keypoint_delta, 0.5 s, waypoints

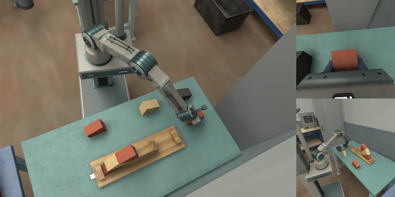R 435 1197 479, 58 77 28, 43 0 -90, 55. Base. Camera 1234, 10 90 43, 99 -11 0

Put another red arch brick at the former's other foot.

R451419460503502490493502510
